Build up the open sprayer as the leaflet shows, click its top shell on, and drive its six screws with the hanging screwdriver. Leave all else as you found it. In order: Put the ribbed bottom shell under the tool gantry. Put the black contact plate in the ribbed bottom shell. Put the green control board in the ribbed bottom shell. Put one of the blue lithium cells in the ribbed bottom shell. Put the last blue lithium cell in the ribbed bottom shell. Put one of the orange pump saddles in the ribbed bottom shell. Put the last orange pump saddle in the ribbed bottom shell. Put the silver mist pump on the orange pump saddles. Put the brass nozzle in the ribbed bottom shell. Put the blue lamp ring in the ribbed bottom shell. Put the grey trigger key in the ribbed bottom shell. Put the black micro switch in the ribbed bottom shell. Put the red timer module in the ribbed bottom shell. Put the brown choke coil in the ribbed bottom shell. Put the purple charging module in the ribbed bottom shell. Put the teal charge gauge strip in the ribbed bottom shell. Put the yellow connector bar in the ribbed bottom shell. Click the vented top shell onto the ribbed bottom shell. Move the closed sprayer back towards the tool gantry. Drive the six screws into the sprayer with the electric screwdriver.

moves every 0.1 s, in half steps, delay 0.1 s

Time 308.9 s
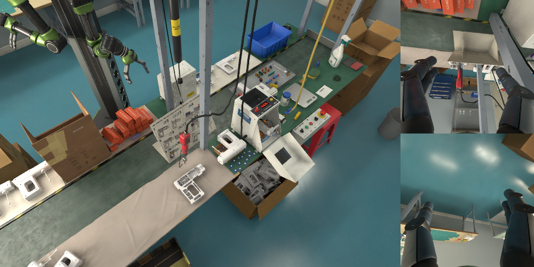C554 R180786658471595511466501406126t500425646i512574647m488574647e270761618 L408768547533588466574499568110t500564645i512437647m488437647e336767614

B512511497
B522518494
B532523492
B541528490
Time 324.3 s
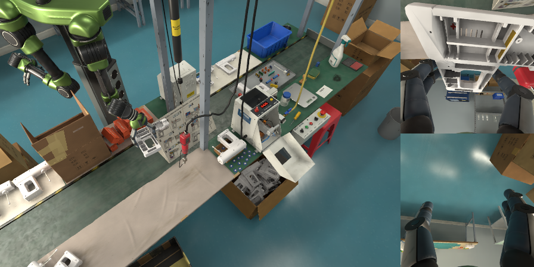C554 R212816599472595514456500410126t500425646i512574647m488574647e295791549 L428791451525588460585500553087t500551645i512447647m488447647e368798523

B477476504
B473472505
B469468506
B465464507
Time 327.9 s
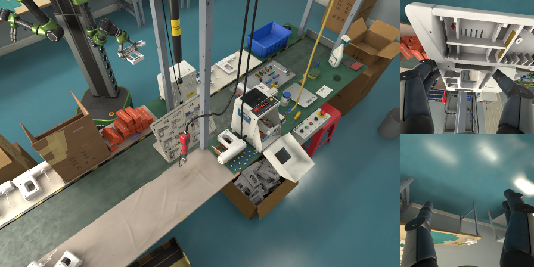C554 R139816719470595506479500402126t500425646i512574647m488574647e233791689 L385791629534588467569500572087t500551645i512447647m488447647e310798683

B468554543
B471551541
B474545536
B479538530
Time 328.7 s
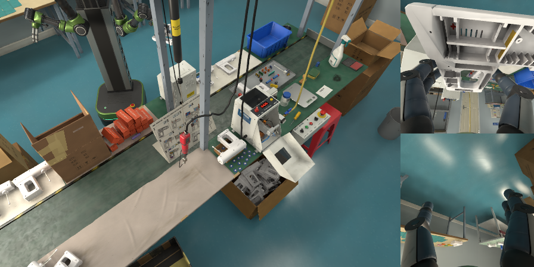C554 R177815717469595500499499400126t500425646i512574647m488574647e274791706 L435791678539588474553501585087t500551645i512447647m488447647e351798715

B506514506
B509524511
B512534515
B514543518
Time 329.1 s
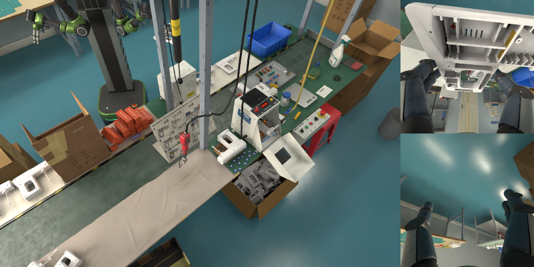C554 R180817713470595499501500400126t500425646i512574647m488574647e280791704 L439790678541588476552500586087t500551645i512447647m488447647e356798714

B516549521
B518555524
B519559526
B520562528
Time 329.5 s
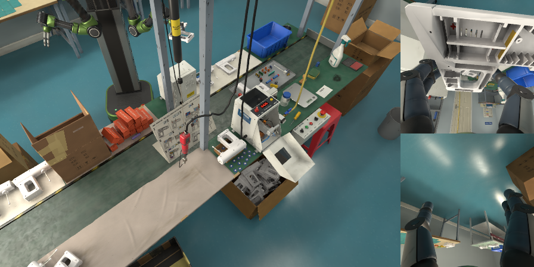C554 R205816702469595497507500400126t500425646i512574647m488574647e303791700 L466791684542588478546500589087t500551645i512447647m488447647e379798715

B521563529
B521564529
B521564528
B520561527
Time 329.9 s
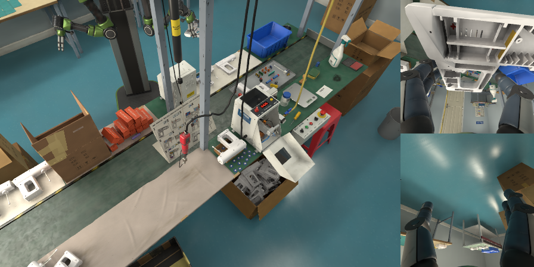C554 R236816690469595495515500401126t500425646i512574647m488574647e334791696 L497791694543588482539500592087t500551645i512447647m488447647e408798717

B518557525
B517551523
B515544520
B512537516
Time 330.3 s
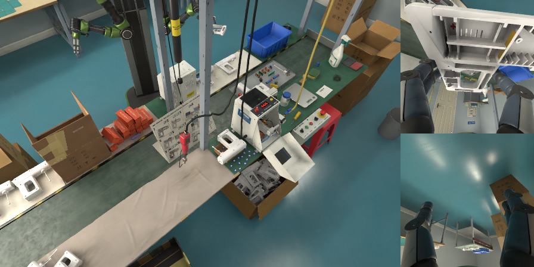C554 R265816681470595493523500403126t500425646i512574647m488574647e362791695 L526791705544588485531500595087t500551645i512447647m488447647e434798722

B509529512
L494496502 B507519509
B504509505
B503505502
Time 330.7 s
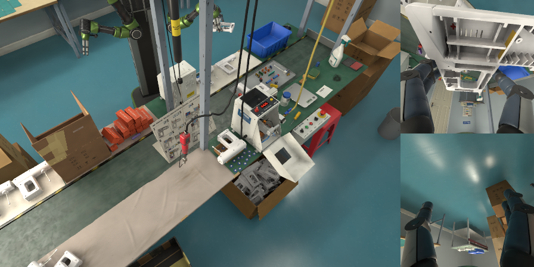C554 R281815678470595491527500404126t500425646i512574647m488574647e377791695 L540791712545588487528500596087t500551645i512447647m488447647e448798725

B506507503
B511515508
B517523512
B523531515
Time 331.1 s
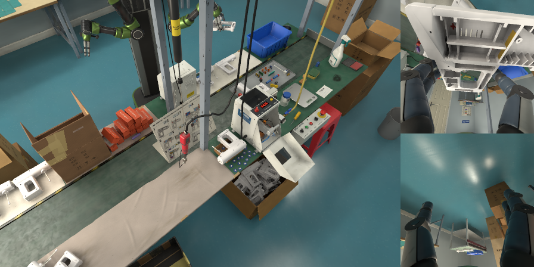C554 R284817675471595491528499404126t500425646i512574647m488574647e382791694 L542790713546588487526500596087t500551645i512447647m488447647e453798725

B528537518
B532543522
B536547524
B538550526
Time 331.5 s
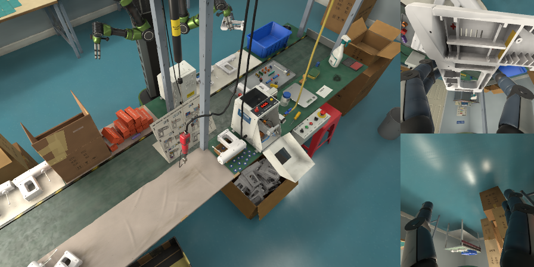C554 R310816664471595489534500406126t500425646i512574647m488574647e409791688 L566791719546588490520500598087t500551645i512447647m488447647e478798724

B539553527
B540555528
B541556528
B541555528
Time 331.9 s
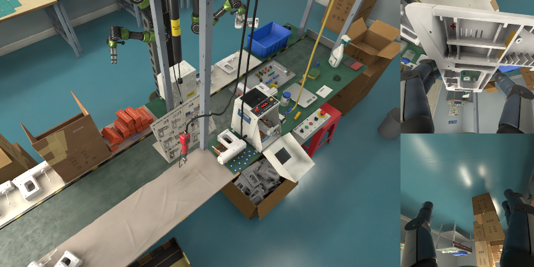C554 R339816653472595487541500409126t500425646i512574647m488574647e432791685 L590791726547588494513500599087t500551645i512447647m488447647e499798725

B540553526
B537550525
B534546523
B530540521
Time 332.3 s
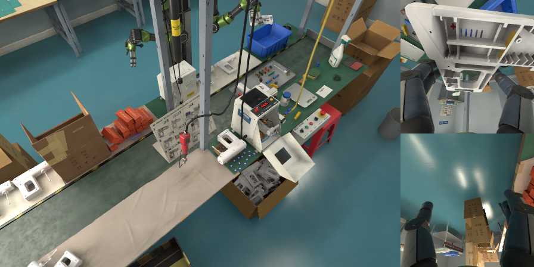C554 R378816643473595485549500413126t500425646i512574647m488574647e470791683 L621791737547588498504500600087t500551645i512447647m488447647e532798729

B526534518
B521528514
B516521511
B511514507
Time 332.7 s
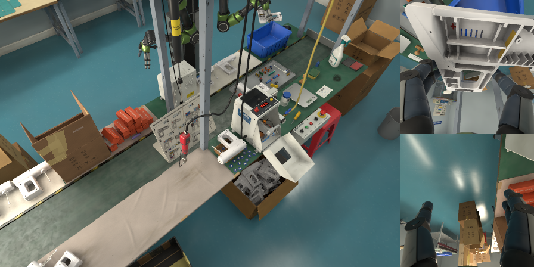C554 R398816639474595483553500415126t500425646i512574647m488574647e487791683 L637791745547588500499500600087t500551645i512447647m488447647e547798732

hold
hold
hold
hold
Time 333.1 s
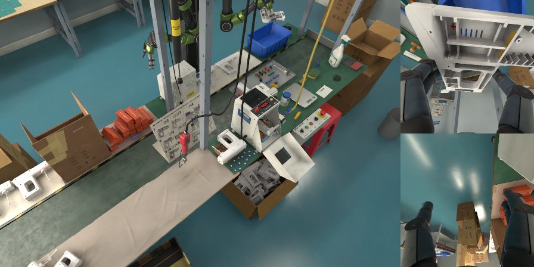C554 R402816638474595483554500416126t500425646i512574647m488574647e489791683 L640791747547588501498500600087t500551645i512447647m488447647e548798732

hold
hold
L494514472500508500500
L482528442502518500500
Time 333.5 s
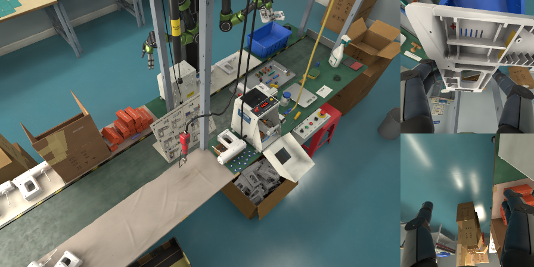C554 R402816638474595483554500416126t500425646i512574647m488574647e489791683 L639791747547588501498500600087t500551645i512447647m488447647e549798732

L471542406502532500500
L463550384502542500500
L461556370502550500500
L461558364502556502500
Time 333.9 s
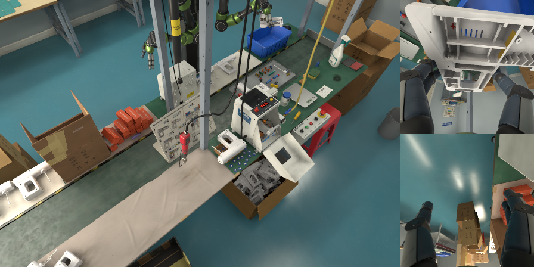C554 R402816638474595483554500416126t500425646i512574647m488574647e489791683 L636797733547588495514499599087t500551645i512447647m488447647e539798734

L461558360500560504500
L459558360500562504500
L455558360500564506500
L449556362500564506500
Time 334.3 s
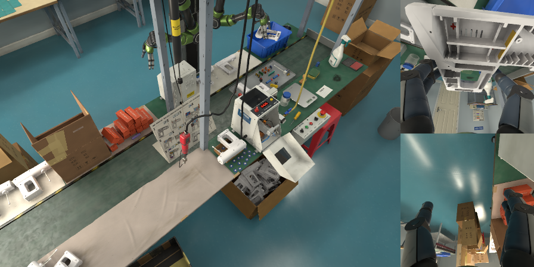C554 R402816638474595483554500416126t500425646i512574647m488574647e489791683 L629808708541589481547497588087t500551645i512447647m488447647e530797740

L443556364500566506500
L439556366500566506500
L433556368500566506500
L427554371502564506500
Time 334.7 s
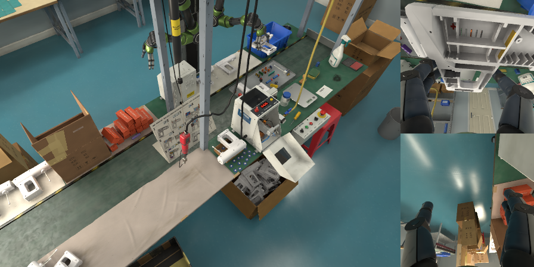C554 R402816638474595483554500416126t500425646i512574647m488574647e489791683 L617819681526591468580499560087t500551645i512447647m488447647e532796746

L421554373502564504500
L415552377500564504500
L411552381500564504500
L405552383500564504500
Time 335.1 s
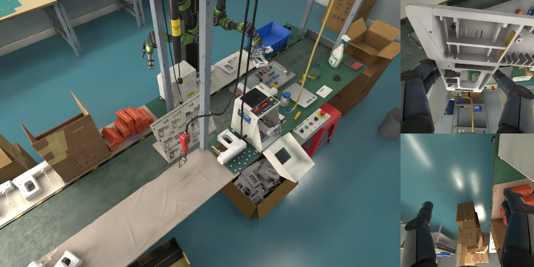C554 R402816638474595483554500416126t500425646i512574647m488574647e489791683 L603829659510592463597500526087t500551645i512447647m488447647e537797746

L399552387500564504500
L395550391500562504500
L391550397500562504500
L387548401500560502500
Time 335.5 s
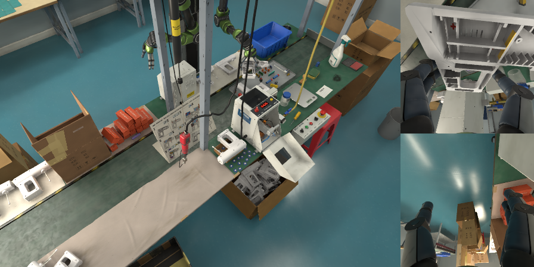C554 R402816638474595483554500416126t500425646i512574647m488574647e489791683 L587837642496593463600501493087t500551645i512447647m488447647e541797743

L381550405500560502500
L379550409498560500500
L377552415496558500500
L377554421496556500500
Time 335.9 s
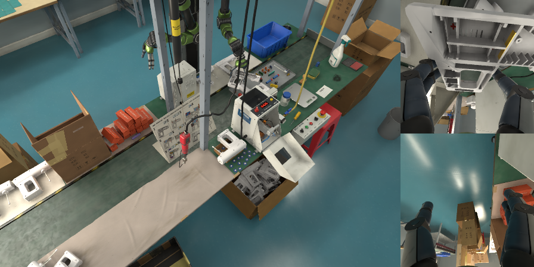C554 R402816638474595483554500416126t500425646i512574647m488574647e489791683 L564847623482593468589502454087t500551645i512447647m488447647e545798733

L381562429496552500500
L390568437496546500500
L414574455496534502500
L438576472496524502500
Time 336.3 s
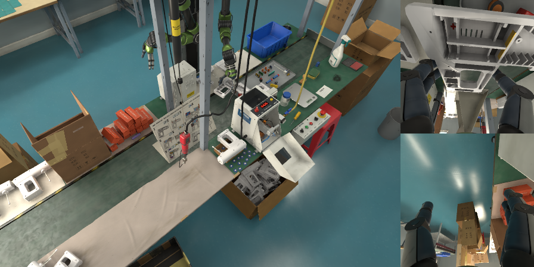C554 R402816638474595483554500416126t500425646i512574647m488574647e489791683 L545857613474593473573501432087t500551645i512447647m488447647e545798726

L466570488498514502500
L484558496
L494540500
L498524502
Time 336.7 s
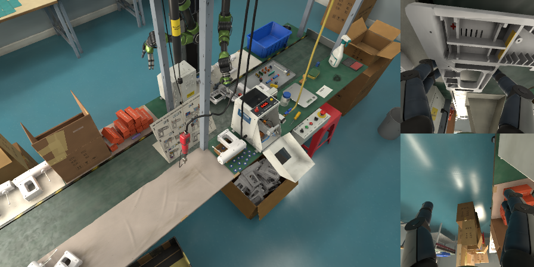C554 R402816638474595483554500416126t500425646i512574647m488574647e489791683 L537870609470592476565501424087t500551645i512447647m488447647e545797720

L500514502
L500516502
hold
Li500524499m500524498
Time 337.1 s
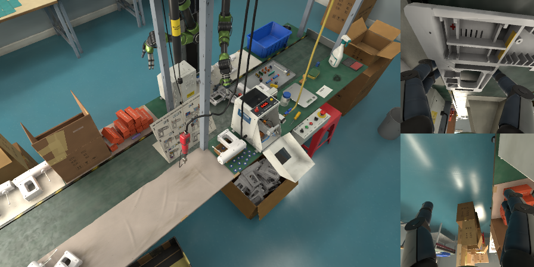C554 R401816638474595483554500416126t500425646i512574647m488574647e489791683 L537872609469592476565502424087t500551645i512447646m488447647e545797719

hold
Lt500472498i500523500m500523499
Lt500474498i500522500m500522499
Lt500481499i500516501m500516500
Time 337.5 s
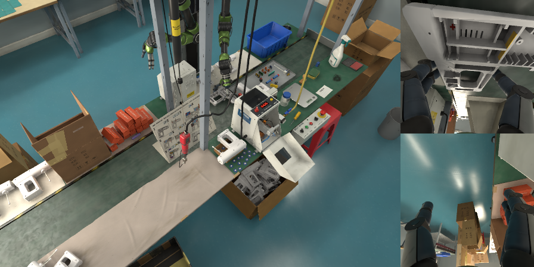C554 R402816638474595483554500416126t500425646i512574647m488574647e489791683 L537872609468592477564503423087t500551645i512447645m488447646e545797718

Lt500493500i500505500m500506500
Lt500501500i500499500m500499500
Lt500502500i500498500m500498500
Lt500503500i500497501m500497500
L500510506t500503500i500496501m500496500
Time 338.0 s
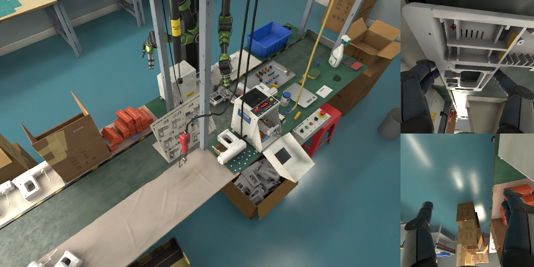C554 R402816638474595483554500416126t500425646i512574647m488574647e489791683 L537873609469592477564503424091t500553645i512446644m488445646e545797718

Lt500508500i500492502m500494500
Lt500506500m500497500
Li500491502
Li500491502
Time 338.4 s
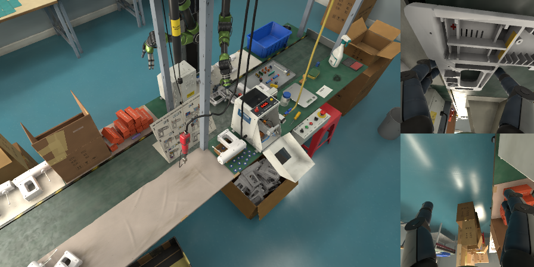C554 R402816638474595483554500416126t500425646i512574647m488574647e489791683 L537872608469592477564502423101t500560645i512445645m488440646e545797718

Li500490501
Li500490501
L498512508i500489500
L498496508
L498476508i500490499
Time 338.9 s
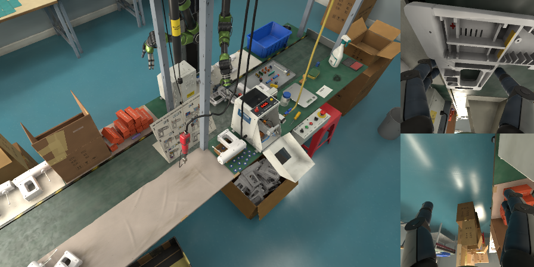C554 R402816638474595483554500416126t500425646i512574647m488574647e489791683 L537872608469592477564503423103t500561645i512441648m488440646e545797718

L498458504i500494498
L500448504i500499499
L500452504i500505499
L500458502i500506500
